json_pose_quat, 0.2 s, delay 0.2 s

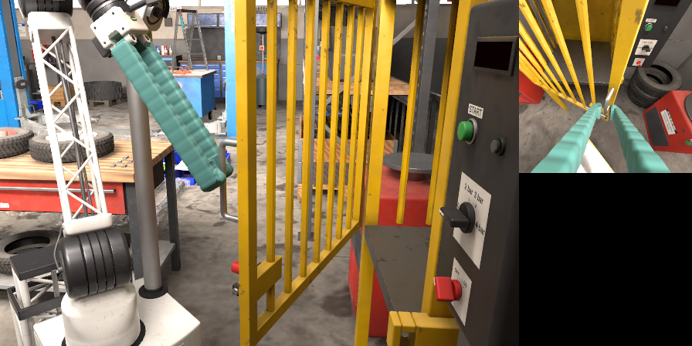R 439 108 1085, 41 34 -85, 64 -77 0, 26. Camera 1057 -296 1304, -74 61 -29, 64 77 0
{"arm": {"position": [0.439, 0.108, 1.085], "rotation": [0.096, -0.904, -0.326, -0.260], "gripper": 0.026}}

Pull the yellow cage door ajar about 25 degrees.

{"arm": {"position": [0.400, 0.076, 1.130], "rotation": [0.093, -0.905, -0.326, -0.258], "gripper": 0.060}}
